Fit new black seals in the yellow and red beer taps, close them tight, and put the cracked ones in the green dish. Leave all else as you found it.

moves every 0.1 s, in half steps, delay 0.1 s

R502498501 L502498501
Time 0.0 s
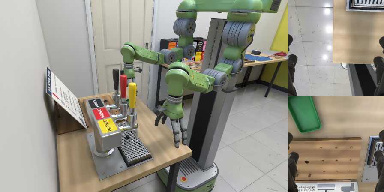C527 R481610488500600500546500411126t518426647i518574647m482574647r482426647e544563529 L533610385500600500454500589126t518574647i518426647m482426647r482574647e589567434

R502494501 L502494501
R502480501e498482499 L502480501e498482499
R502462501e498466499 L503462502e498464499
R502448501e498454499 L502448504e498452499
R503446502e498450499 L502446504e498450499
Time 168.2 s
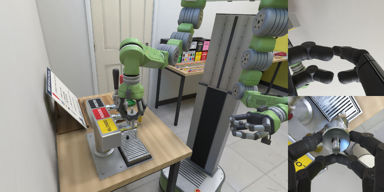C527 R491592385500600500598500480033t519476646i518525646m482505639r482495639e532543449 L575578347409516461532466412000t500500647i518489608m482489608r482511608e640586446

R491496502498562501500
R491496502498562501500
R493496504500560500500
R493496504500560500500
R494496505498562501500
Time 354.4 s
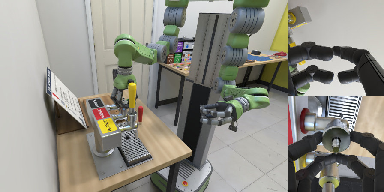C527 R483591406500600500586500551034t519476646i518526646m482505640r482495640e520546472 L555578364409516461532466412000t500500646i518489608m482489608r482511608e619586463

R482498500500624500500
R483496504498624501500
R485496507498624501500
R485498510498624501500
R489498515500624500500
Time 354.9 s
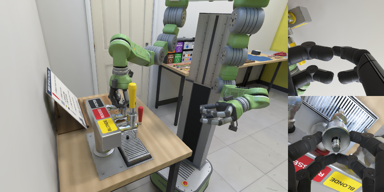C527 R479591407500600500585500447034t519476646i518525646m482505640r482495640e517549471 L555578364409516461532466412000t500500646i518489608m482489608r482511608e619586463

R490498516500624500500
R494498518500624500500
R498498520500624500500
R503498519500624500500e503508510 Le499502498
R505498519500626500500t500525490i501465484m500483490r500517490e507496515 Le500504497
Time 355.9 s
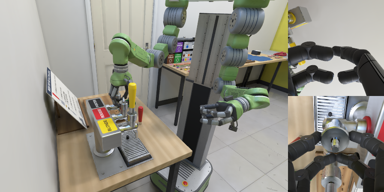C527 R479591413500600500419500441038t519472646i518526646m482507641r482493641e518554475 L555578363409516461532466412000t500500646i518489608m482489608r482511608e619586463

R491500489500384500500t500496500i500505500m500508502r500492502
R494498487500384500500t500494500m500517504r500483504
R498500486500384500500i500502500m500518504r500482504
R503498485500384500500t500499500m500514503r500486503
R507498486500386500500t500502500m500508502r500492502
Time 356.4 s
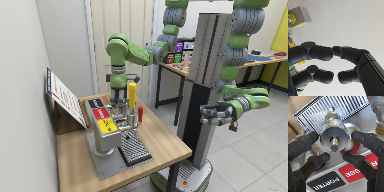C527 R477591409500600500515500401049t519466646i518531646m482524645r482477645e516547472 L555578363409516461532466412000t500500646i518489608m482489608r482511608e619586463

R511496488498386501500t500504500m500505501r500495501e503476495 Le500502497
R514498491499384498500m500503501r500497501
R515498493500384500500
R516498494500386500500
R517500499500386500500
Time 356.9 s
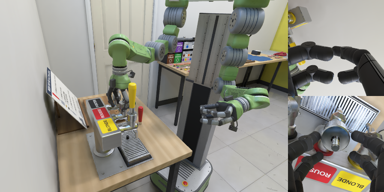C527 R479591406500600500588500452045t519470646i518531646m482530646r482470646e517543472 L555578363409516461532466412000t500500646i518489608m482489608r482511608e619586463

R518500503500384500500
R518498506500384500500
R518498509500384500500
R516498513499384498500
R514500517500386500500
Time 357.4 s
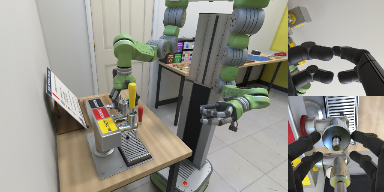C527 R484591406500600500581500559045t519470646i518531646m482530647r482470647e521540474 L555578363409516461532466412000t500500646i518489608m482489608r482511608e619586463

R508498519500386500500
R505498519500384500500
R503498519500384500500
R501500520500384500500
R497498521500384500500
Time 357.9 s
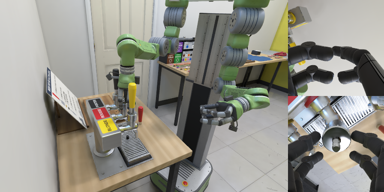C527 R486591410500600500502500600045t519470646i518531646m482530647r482470647e523538477 L555578363409516461532466412000t500500646i518489608m482489608r482511608e619586463

R493498519502384499500e498496510
R488498517500386500500e494500505
R487500513500386500500t500502500i500498500m500497500r500503500e493502504
R485498510500384500500t500508500i500492500m500492500r500508500e493494501
R485500510500392500500t500512500i500489500m500488500r500512500e492498499
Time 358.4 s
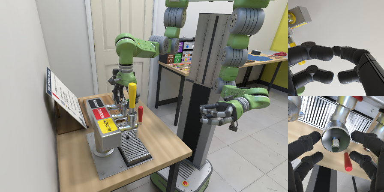C527 R483591414500600500410500544043t519471646i518530646m482529647r482471647e522536480 L555578363409516461532466412000t500500646i518489608m482489608r482511608e619587463

R490498506500430500500t500502500i500499500m500499500r500501500e493500498
R497500505500472500500t499511496i500485495m500486495r500514495
Rt499523490i500468486m500472486r500528486
Rt499531485i500458478m500463479r500537479
R501498504500508500500t500533483i500455474m500471481r500529481
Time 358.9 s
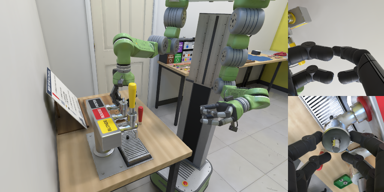C527 R482591414500600500400500504035t519475646i518526646m482510642r482490642e521536480 L555579363409516461532466412000t500500646i518489608m482489608r482511608e619587462

R505498503500546500500t500535481i500452471m500475483r500525483
R513496503500588500500m500475483r500525483
R514496498500612500500
R515498496500618500500i500451470
R512496493498620501500
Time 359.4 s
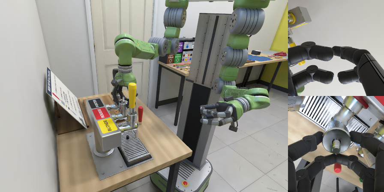C527 R483592413500600500414500551033t519476646i518525646m482505639r482495639e522539480 L555579363409516461532466412000t500500646i518489608m482489608r482511608e619587463

R512496490498620501500
R508496488500618500500
R505496488500618500500
R501496486500618500500
R498496486498618501500
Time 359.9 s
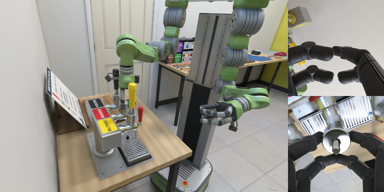C527 R485592410500600500500500600033t519476645i518525646m482505639r482495639e522544477 L555578363409516461532466412000t500500646i518489608m482489608r482511608e619587463

R497496487498618501500
R493496488498618501500
R491496489500616500500
R488496492500616500500
R486496493498616501500
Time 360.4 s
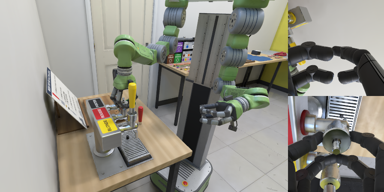C527 R483592407500600501586500551033t519476645i518526645m482505639r482495639e520547472 L555578364409516461532466412000t500500646i518489608m482489608r482511608e619587463

R485496497498616501500
R484496500498616501500
R484496503498618501500
R485496507498616501500
R486496509498616501500
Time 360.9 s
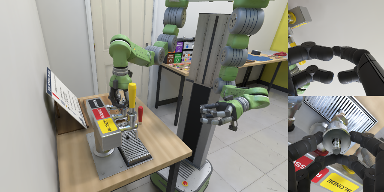C527 R479592407500600500588500453033t519476645i518526645m482505639r482495639e517549471 L555578364409516461532466412000t500500646i518489608m482489608r482511608e619587462

R489496512500616500500
R490496513500618500500
R494496515500618500500
R496496517500618503500
R501496517501616502500e505504512 Le500500500
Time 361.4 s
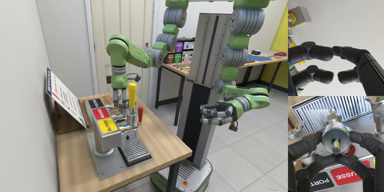C527 R477592410501600500505500400033t519476645i518525645m482505639r482495639e516553472 L555578364409516461532466412000t500500646i518489608m482489608r482511608e619587462

R504496517500616500500t500527488i500462481m500480488r500520488e507492515 Le500500500
R506496516500618500500t500510497i500486496m500493497r500507497e509490514
R507496515500602500500t500499500i500501500m500500501r500500501e507496512 Le500496500
R501496507500526500500i500501500m500501500r500499500e503492503
R493498498500442500500t500499500i500502500m500501499r500499499
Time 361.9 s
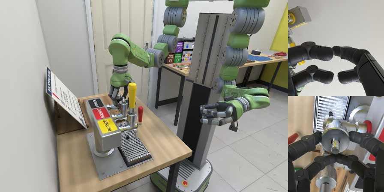C527 R479592413500600500419500441036t519473646i518526646m482506640r482494640e518553476 L555578363409516461532466412000t500500646i518489608m482489608r482511608e619586463

R488498492500396500500t500499500i500501500m500501499r500499499
R490500488500386500500t500496500i500504500m500507501r500493501
R494498487500384500500t500495500i500505500m500516505r500484505
R500496484499384498500i500503501m500518506r500482506
R504498486499384498500t499500501i500500501m500515505r500485505
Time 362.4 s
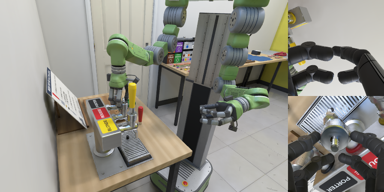C527 R477592411500600501483501401045t519469646i518530646m482514641r482486641e516549474 L555579363409516461532466412000t500500646i518489608m482489608r482511608e619586463

R507498486498384501500t499502500r500491502e502474493 Le500502497
R511498488498384501500t500502500i500499500m500505501r500495501
R514498488500384500500t500501500
R515498493500384500500
R516498494500386500500r500499500
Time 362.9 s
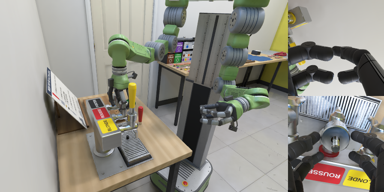C527 R478592407500600500576500435045t518469646i518530647m482529646r482471646e517543472 L555578364409516461532466412000t500500646i518489608m482489608r482511608e619586463

R517500499500386500500
R517498502500384500500
R519498507500384500500
R516498510500384500500
R514498514500386500500
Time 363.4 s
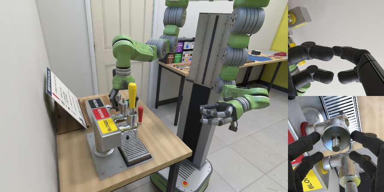C527 R483592406500600500595500532045t518469646i518530647m482530646r482470646e520540473 L555578363409516461532466412000t500500646i518489608m482489608r482511608e619586463

R513498515499386498500
R510500518500384500500
R505500519500384500500
R504498520500384500500
R501498520502384499500
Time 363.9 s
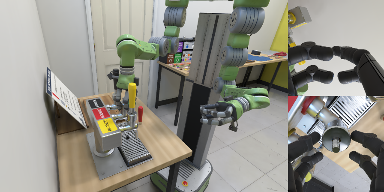C527 R485592409500600500522500598045t518469646i518530647m482530646r482470646e523538477 L555578363409516461532466412000t500500646i518489608m482489608r482511608e619586463

R497498521500384500500e501498510
R493498519500384500500e498504510
R490500516500386500500e495506507
R487498513500384500500t500502500i500497500m500498500r500502500e494498502
R486500512500384500500t500508500i500492500m500492500r500508500e493496501
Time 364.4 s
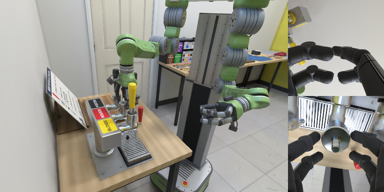C527 R484592413500600500421500562045t518469646i518530647m482530646r482470646e523537480 L555578363409516461532466412000t500500646i518489608m482489608r482511608e619586463

R484498508500392500500t500512500i500488500m500489500r500511500e492498499
R490500506500430500500t500503499i500494498m500495499r500505499
Rt500516493i500475490m500479491r500521491
Rt500530485i500457476m500463479r500537479
R501498504500500500500t500537480i500450468m500460473r500540473
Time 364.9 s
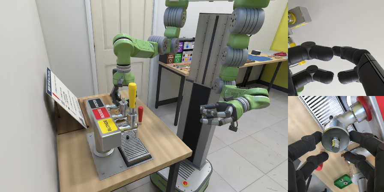C527 R481592414500600500400500504036t519474646i518526646m482517644r482482644e521536480 L555579363409516461532466412000t500500646i518489608m482489608r482511608e619586463

Rt500536481i500451469m500474483r500526483
Rt500539480i500448467m500472482r500528482
R501496504500508500500
R507496502500548500500
R513496500500590500500
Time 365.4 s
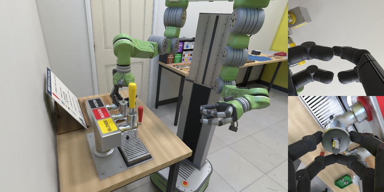C527 R482592414500600500400500508033t519476645i518525646m482505639r482495639e522536480 L555579363409516461532466412000t500500646i518489608m482489608r482511608e619586463

R516498497498614501500
R516498494498618501500
R514496491500618500500
R511496488500618500500
R507496486500618500500
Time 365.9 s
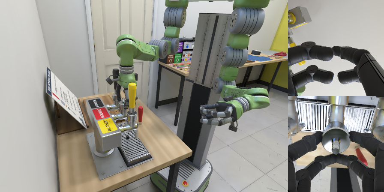C527 R485592412500600500453500588033t519476645i518525646m482505639r482495639e523541479 L555579363409516461532466412000t500500646i518489608m482489608r482511608e619586463

R504496486498618501500
R500496484498618501500
R498496486498614501500
R495496488500596500500
R496496493500576500500
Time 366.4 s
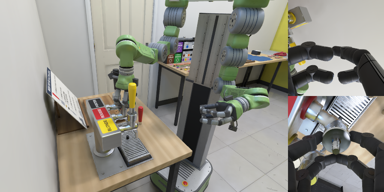C527 R485592408500600500551500586033t519476645i518525646m482505639r482495639e521545475 L555578364409516461532466412000t500500646i518489608m482489608r482511608e619586463

R496496493498564501500
R495496494498562501500
R496496495500560500500t499537481i501447467m500472480
R493496495500560500500
R493496495498560501500i501447466
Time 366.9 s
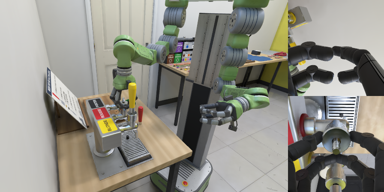C527 R483592406500600501589500545033t519476645i518525646m482505639r482495639e520547472 L555578364409516461532466412000t500500646i518489608m482489608r482511608e619586463

R495496497498562501500i501447467
R493496498498562501500i501447467
R492496496500560500500i501447466
R493496498500560500500i501447466
R492496499500560500500i501447466
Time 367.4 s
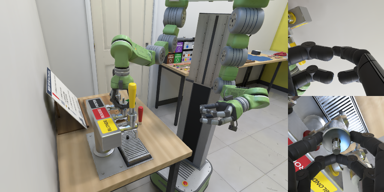C527 R481592406500600500600500492033t519476645i518526646m482505639r482495639e518548471 L555578364409516461532466412000t500500646i518489608m482489608r482511608e619586463

R492496499498560501500i501447466
R493496501498562501500i501447466
R491496502498562501500i501447466
R491496502500562500500i501447466
R491496502500562500500i501447466
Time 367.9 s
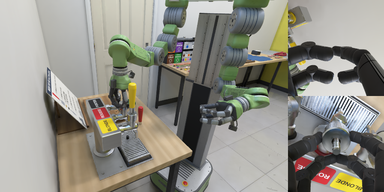C527 R479592407500600500581500442033t518476646i518525646m482505639r482495639e517550471 L555578364409516461532466412000t500500646i518489608m482489608r482511608e619586462

R491496505500562500500i501447466
R491496505498562501500t500538480i501448466
R492496506500560503500i501448466
R494496505500546500500i501448467
R503500500499486498500i501448466
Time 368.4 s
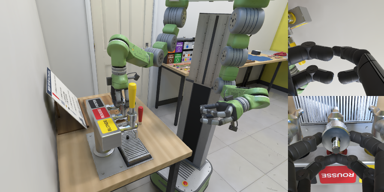C527 R477592408500600500541500409033t517476646i518525646m482505639r482495639e516551471 L555578364409516461532466412000t500500646i518489608m482489608r482511608e619586462

Ri501448467
hold
hold
hold
R502498506503522500500
R504496507503542500500
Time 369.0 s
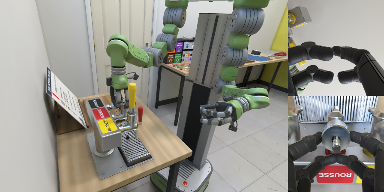C527 R477592408500600499550499413033t518476646i518525646m482505639r482495639e516551472 L555578363409516461532466412000t500500646i518489608m482489608r482511608e619586463

R504496507501534502500
R504496505500514500500
hold
hold
Rt501521493i501470488m500484492r500516492
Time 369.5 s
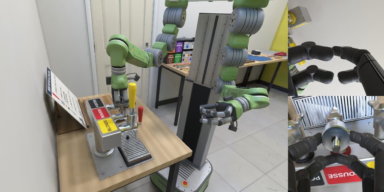C527 R477592409500600500532500405033t517476646i518525646m482505639r482495639e516552472 L555578364409516461532466412000t500500646i518489608m482489608r482511608e619586463

Rt500501500i500499500m500499500r500501500
Rt500499500i500501500m500501500r500499500
Rt500499499i500501500m500501499
Rt500499499i500501500m500501499r500499499
Rt500499500i500502500m500502500r500498500
Rt501495500i500506500m500514503r500486503
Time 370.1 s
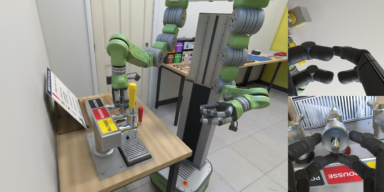C527 R477592409500600501532501405040t516472646i518527647m482507640r482492640e516552472 L555578364409516461532466412000t500500646i518489608m482489608r482511608e619586463

Rt502493500i500505500m500519505r500482505
Rt502496500i500502500m500518505r500482505
Rt501500500m500512503r500488503
Rt500503501m500506502
Rm500503501r500497501
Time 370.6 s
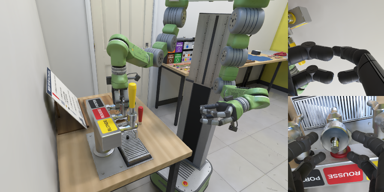C527 R477592409500600501531501405049t518466646i518532647m482527646r482473646e516552471 L555578363409516461532466412000t500500646i518489608m482489608r482511608e619586463

R501492504m500502501r500498501
R501482504
R501468502m500501500
R501452502
R503442503e497454497 Le500500497
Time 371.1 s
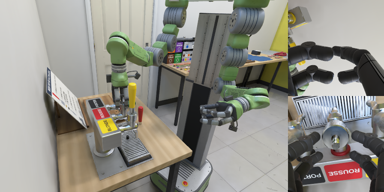C527 R477589409500600501531501405047t518469647i518531647m482531647r482469647e516550471 L555578363409516461532466412000t500500646i518489608m482489608r482511608e619586463

R507436505e502442499 Le502500496
R525444511500498500500e513448510 Le502500496
R553462523500496500500e535468526 Le500500497
R573496544500494500500e548496548 Le500500497
R572528565500492500500e553520570 Le500500497
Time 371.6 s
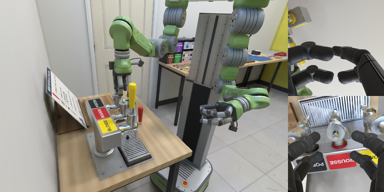C527 R483576410500600500533500406047t518469647i518531647m482531647r482469647e519539474 L555579363409516461532466412000t500500646i518489608m482489608r482511608e619586463

R557558580502490499500e549536581
R537574589502490499500e541546583
R522582589502492499500e536554584
R515584589502492499500
R511580585502492499500
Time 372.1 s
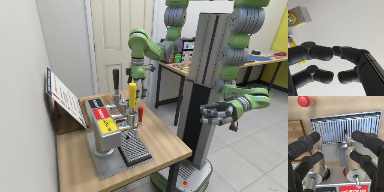C527 R496592432500600500541500409047t518469647i518531647m482531647r482469647e533552498 L555579364409516461532466412000t500500646i518489608m482489608r482511608e619586462

R508574579500492500500
R508564569500492500500
R506550557
R505536543
R503526529502498499500
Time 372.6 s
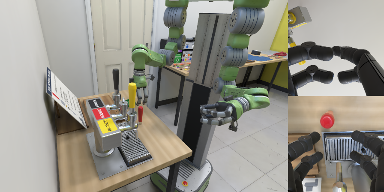C527 R498607448500600500546500411047t518469647i518531647m482531647r482469647e539561511 L555578364409516461532466412000t500500646i518489608m482489608r482511608e619586462

R501514517
R501506507
hold
hold
hold
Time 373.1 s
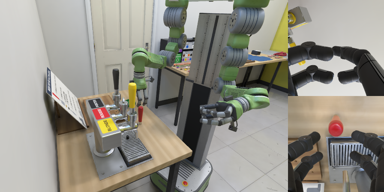C527 R498611452500600500547500412047t518469647i518531647m482531647r482469647e541562514 L555578363409516461532466412000t500500646i518489608m482489608r482511608e619586462

R500516503t500501500i500499500m500499500r500501500
R498534501
R498540501
R500538500i500499500
R501536502
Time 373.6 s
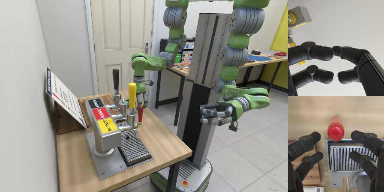C527 R498617452501600501547500412045t518470647i518531647m482530647r482470647e541565514 L555578363409516461532466412000t500500646i518489608m482489608r482511608e619586462

R503536503
R501530504
R501522502
R501510502
R501504502
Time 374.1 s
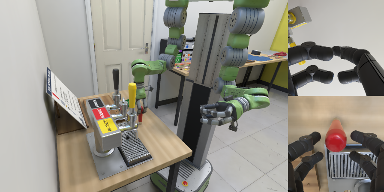C527 R498625452500600501547500412044t518470647i518530647m482530647r482470647e541568515 L555578364409516461532466412000t500500646i518489608m482489608r482511608e619586462

hold
hold
R498498501t500504500i500497500m500497500r500503500
Rt500504499i500495499m500495499r500505499
Rt500513496i500482495m500482495r500518495
Rt500504500i500496500m500496500r500504500
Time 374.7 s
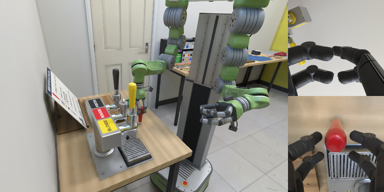C527 R497625452500600500547500412037t518474646i518526646m482526646r482474646e541568515 L555578364409516461532466412000t500500646i518489608m482489608r482511608e619586462

Rt500507501i500495501m500495501r500505501
Rt500497501i500504501
Ri500503501m500497501r500503501
Rm500496500r500504500
Rm500496500r500504500
